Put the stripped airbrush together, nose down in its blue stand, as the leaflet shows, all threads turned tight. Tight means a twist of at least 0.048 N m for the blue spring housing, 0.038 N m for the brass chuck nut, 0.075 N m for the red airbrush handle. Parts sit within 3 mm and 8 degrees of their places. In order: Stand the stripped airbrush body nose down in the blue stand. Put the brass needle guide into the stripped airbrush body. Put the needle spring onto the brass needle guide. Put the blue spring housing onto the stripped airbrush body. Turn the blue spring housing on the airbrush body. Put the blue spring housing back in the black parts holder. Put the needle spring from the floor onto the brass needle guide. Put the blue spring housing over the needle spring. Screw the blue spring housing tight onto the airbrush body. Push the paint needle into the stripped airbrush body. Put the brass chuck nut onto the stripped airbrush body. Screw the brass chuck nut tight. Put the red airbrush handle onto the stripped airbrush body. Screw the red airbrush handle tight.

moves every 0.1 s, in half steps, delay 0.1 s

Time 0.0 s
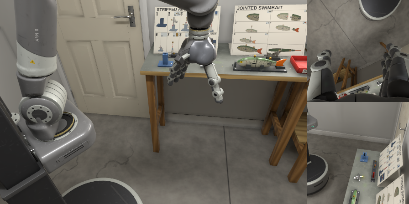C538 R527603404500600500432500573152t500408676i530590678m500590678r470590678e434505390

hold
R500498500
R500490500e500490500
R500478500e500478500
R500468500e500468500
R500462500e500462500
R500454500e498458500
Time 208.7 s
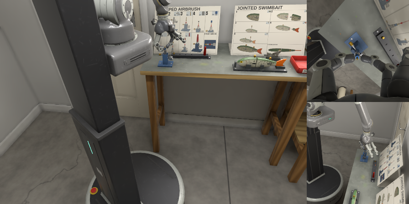C538 R506634554503600502574496568014t500480657i530624657m500518660r470624657e489479505

R500500500500400502500
R500500500500400502500
R500500500500398500500
R498500500500398500500
R498500500500400502500
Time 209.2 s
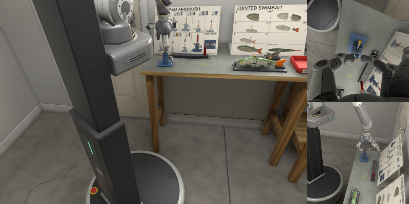C538 R506634554500600504484496599014t500480657i530624657m500518660r470624657e502480500

R500500498500400502500
R500500498500400500500
R498500500500400500500
R498500500500398500500
R500500498500398500500
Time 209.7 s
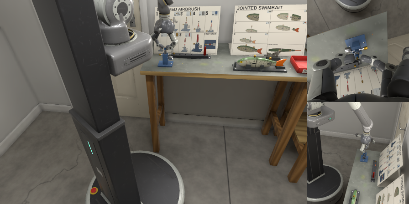C538 R505634554497600502409496541014t500480657i530624657m500518660r470624657e514485494

R500500498500400500500
R500500498500400500500
R500500500500398500500
R500502498500398500500
R502500498500400500500t500501501m500499501
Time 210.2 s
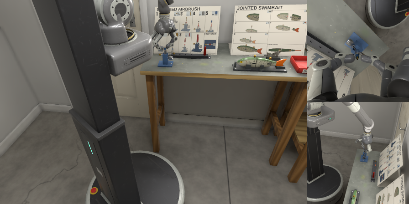C538 R506634553497600498416497446014t500480657i530624657m500518660r470624657e522490491

R500500498498432500500t500505501m500496501
R500500500500474500500t500505500m500495500
R498500502500494500500t500505500m500495500
R500500500500500500500t500504500m500495500
Rt500502498i500499501m500494497r500499501
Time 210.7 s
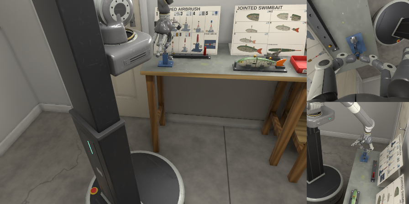C538 R506634553498600497445496417006t500484658i530624657m500513661r470624657e525492490

Rt500508494i500495505m500485490r500496504
Rt500513491i500493506m500477484r500493506
R500500500500502500500t500513491i500493506m500479486r500492506
R500500500500532500500t500515491i500492506m500477485r500492506
R500500500500572500500i500492506m500476484r500492506
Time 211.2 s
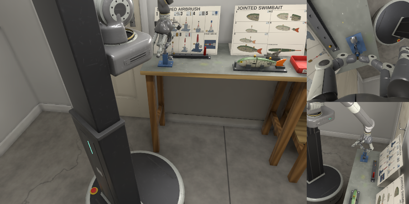C538 R506634553498600497441496419003t500485657i530618663m500512659r470617663e525492490

R498500500500596500500i500492506r500492505e489490504
R498500502500600500500t500515490i500492505r500492505
R500502500500600500500i500492505r500492505
R500502502500600500500r500492505
R500500502500602500500i500494503r500492505
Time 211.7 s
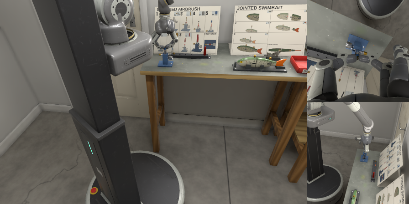C538 R505634553496600500400496497003t500485658i530605671m500511659r470605671e521489492

R500502500500602502500m500476484r500492504
R500502502500600500500i500496502
R500500500500600500500i500495502
R500500500500600500500
R502502500500600500500
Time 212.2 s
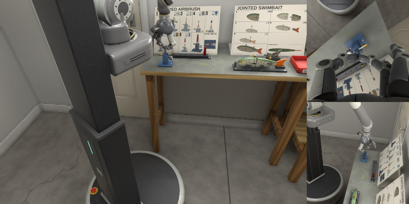C538 R506634554498600503442496582003t500485658i530598675m500512659r470596676e511483496

R502502502500600500500i500497501r500498501
R502502500500600500500
R502502500500600500500
R502500500500600500500
R502502498500600500500
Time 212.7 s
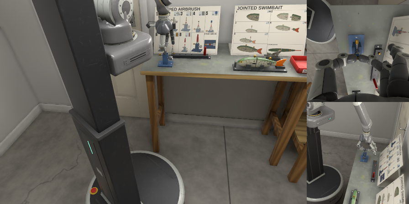C538 R506634554501600504535496594003t500485658i530594676m500512660r470594676e499480501

R502502498500600498500
R502502498498600498500
R500502500500600500500
R500502500500600500500
R500502498500600500500
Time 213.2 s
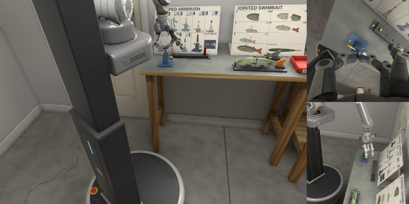C538 R506634554504600501597496523003t500485658i530594676m500511660r470594677e486479507

R500502498500600500500
R500502498500600500500e465508517
R500502498498600500500
R500502498498600498500
R498502498500600498500
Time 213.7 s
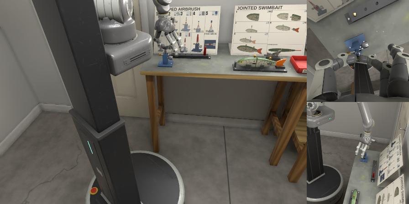C538 R506634553502600497573496432003t500485658i530594676m500511660r470594677e475481512

R498502498500598500500e470512511
R500502498500586500500
R500500500500568500500
R498502500500558500500
R498502500500554500500
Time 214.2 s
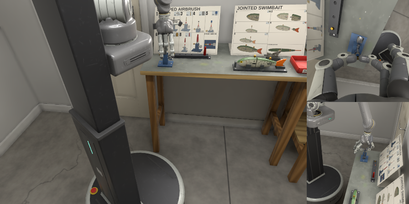C538 R506634553500600496501496400003t500485658i530594676m500512660r470594677e466484515

R498500498498554500500
R498502500498556500500
R500502502500556500500
R500502500500554500500
R498502500500538500500
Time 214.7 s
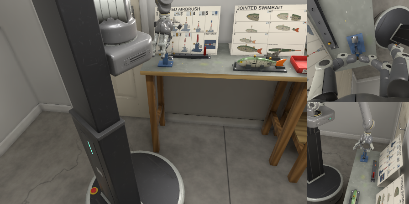C538 R506634553498600497450496414003t500485658i530594676m500512660r470594677e460487517

R498502502500516500500
hold
R500502500
hold
hold
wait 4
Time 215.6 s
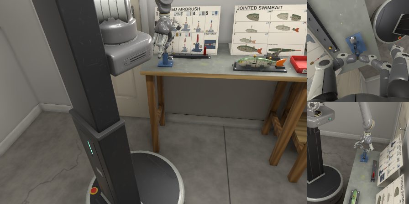C538 R506634553497600497439496421003t500485658i530594676m500512660r470594677e458487518

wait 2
Rt500514491m500478486
Rt500507496m500489494
Rt500499500m500499500
Rt500498500m500502500
Rt500497500m500503500
Rt500496500m500505500
Rt500493500i500511494m500507500r500511494
R500500500t500495500i500520489r500517491
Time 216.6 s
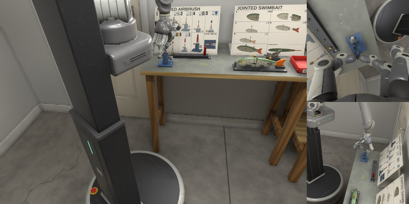C538 R506634553497600497439496421008t500483658i530594676m500514660r470594677e458488518

Rr500520488
Rt500499500i500514491r500516489
Ri500512491r500513490
Ri500510492r500509493
Rr500506495
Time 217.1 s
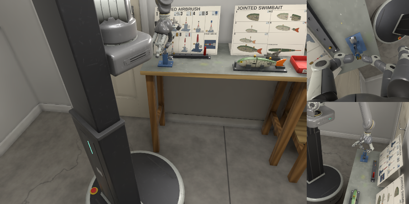C538 R506634553497600497439496420019t500478657i530617663m500520660r470618662e458488518

Ri500503497
hold
Ri500501499
R500494500
R500488500
R508478501
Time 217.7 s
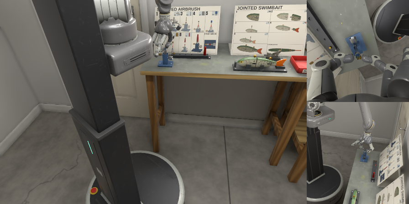C538 R506634553497600497440496420019t500478658i530624657m500520660r470624657e458487518

R519470505t500502500m500499500
R543468513498500502500i500500501m500497499
R567472523t500501500m500500501
R588480530498502502500t500502499i500499501m500497499r500500501e554522515
R600486532498504502500t500500501i500499500m500500501r500501500
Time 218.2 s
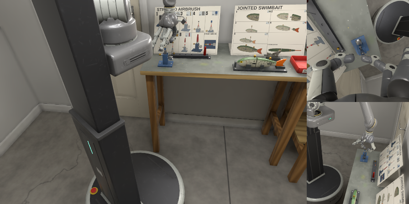C538 R515626556497600496439495421016t500479657i530625657m500518659r470624657e462486517

R604486533498502502500t500502499i500499501m500496498r500499501
R600488532498502502500t500500501i500501499m500500501r500499500
R598488532498502502500r500500499
R598488532498502502500m500501501r500501499
R585492525500502502500
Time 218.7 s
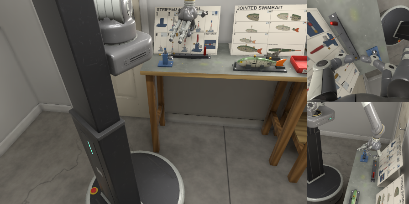C538 R542622565494600493438491422014t500480658i530624657m500517660r470623658e480498522

R566500520t500501500
R539504512
R517506507
R506506503
R502504502500502500500
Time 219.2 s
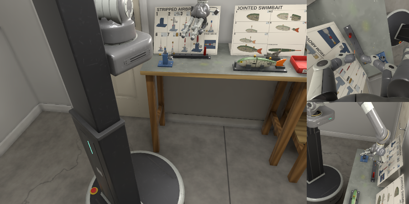C538 R558622570493599492437490423013t500480658i530624657m500517660r470625657e492508523

R500502500
hold
hold
hold
hold
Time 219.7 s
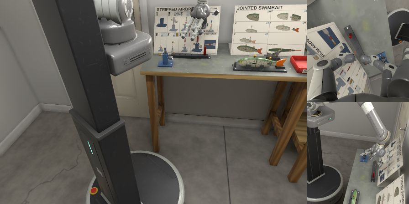C538 R558623570493599492437490423013t500481658i530624657m500517660r470625657e492508523

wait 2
R502502500
R502508502498500502500
R503516505495500503500
R503522505495500503500
R504526503
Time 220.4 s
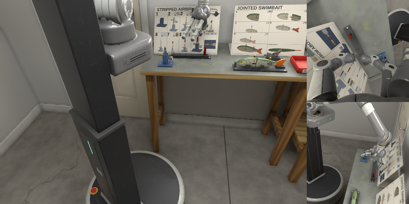C538 R558625571491599490437487424013t500481658i530624657m500517660r470625657e493511524

R502526500
R500522500500500500500
R500514500
R500508500
hold
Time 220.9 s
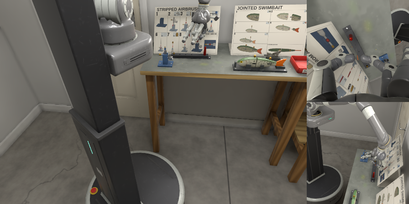C538 R558631571491599489437486424013t500481658i530624657m500517660r470625657e495517525

hold
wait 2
Rt500505500m500495500
hold
Rt500505500m500495500
Rt500504500m500495500
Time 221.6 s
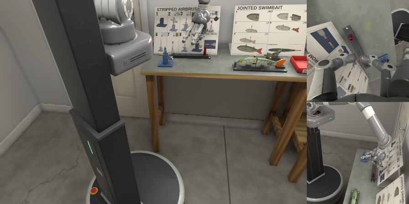C538 R558631571491599489437486424006t500484658i530624657m500513660r470625657e495517525

Rt500504500m500495500
Rt500504500m500495500
Rt500500499m500499500
Rt500501498i500498502m500497497r500498502
Rt500502498i500494505m500494496r500493506
Ri500493506r500493506
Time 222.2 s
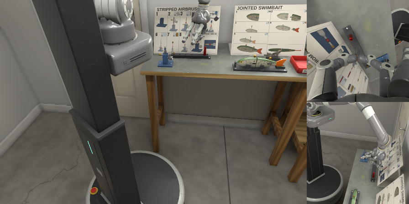C538 R558631571491599489437486424000t500487658i530624658m500509660r470624658e495517525

Ri500492506r500492506
Rt500503499i500492506r500492506
R500496500i500492506r500492506
R500492500t500503498i500492505r500492505
R500488500i500492505r500492505
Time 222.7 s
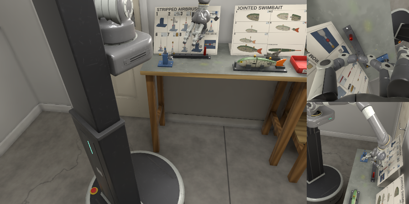C538 R558630571491599489437486424000t500488658i530612667m500508659r470611667e495517525

R498482500i500492505r500492505
R496476497i500492505r500492505
R488470496500506500500i500492504r500492504
R473464492500512500500
R452458484500520500500i500495502
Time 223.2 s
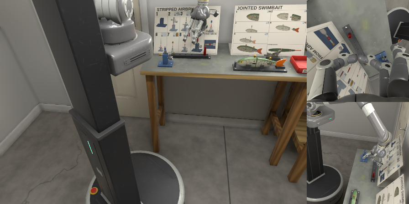C538 R556624570491599490434486426000t500488657i530599674m500508659r470599675e493512524

R432454479500530500500i500496502r500497501
R417452473500536500500
R411454472500538498500
R409456472498538498500e410442482
R411458472498536500500e396466490
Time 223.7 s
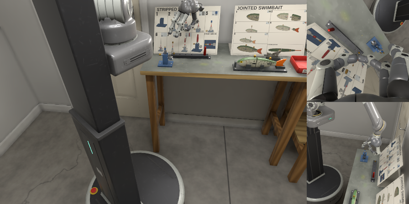C538 R536612564490599495415489449000t500488657i530594676m500508659r470595676e475494521

R415458475500536500500e393474487
R413456474500538500500e403466473
R417458473498536500500e407476471
R429466475498530500500e397508486
R444480485498524500500e405530499
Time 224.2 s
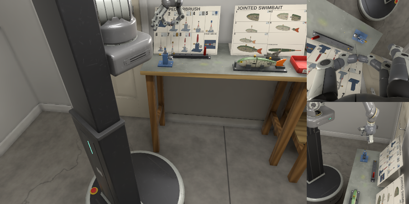C538 R512600557490599499402490482000t500488657i530594677m500508659r470595676e447484514

R463492492498516500500e435532504
R483500495e464528509
R496504497498502502500e482524509
R500506500e490522511
Re491518509
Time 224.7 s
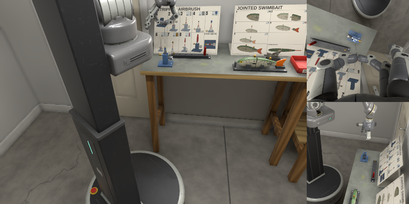C538 R506599555490600499401490492000t500488657i530594677m500508659r470595676e431491515

R500502500e491516507
Re491516507
hold
hold
hold
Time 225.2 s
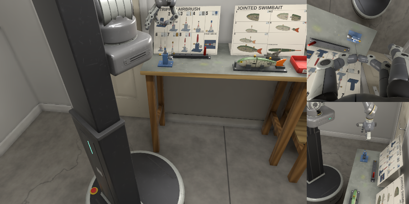C538 R505599555490599499401490492000t500488657i530594677m500508659r470595676e429495517

hold
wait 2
R500502498e493512503
R501504496502500500500e489518506
R499506494e489518506
R499508492e489518506
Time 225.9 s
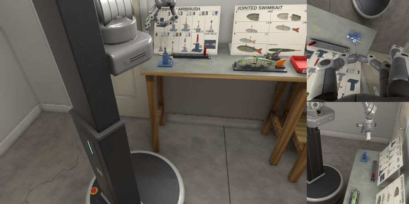C538 R505600554490599500401490492000t500488657i530594677m500508659r470595676e427497517

R499508492e491522507
R501508496e493522507
R502510498e493520507
R500510498e495524509
R500508498e493516505
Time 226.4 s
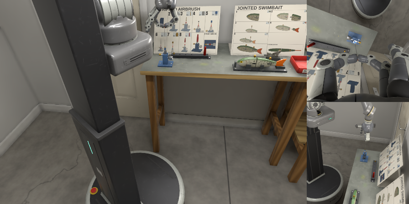C538 R505602553490599500401490492000t500488657i530594677m500508659r470595676e425503519

R500506500e499508504
hold
hold
hold
R500506500
R500514500
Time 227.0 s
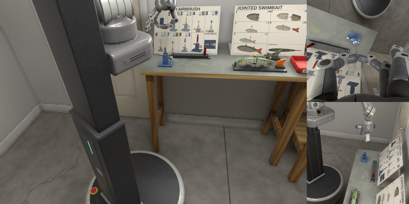C538 R505603553490599500401490492000t500488657i530594677m500508659r470595676e424505520

R500526500
R500536500
R502544500
R502548500
R500548500
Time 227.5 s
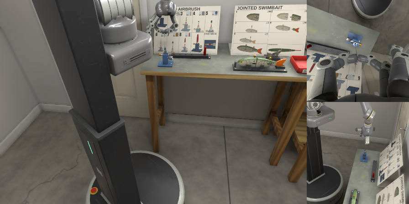C538 R505611553490599500401490492000t500488657i530594677m500508659r470595676e425510522

R500548500
R500546500
R500542500
R500532500
R500520500
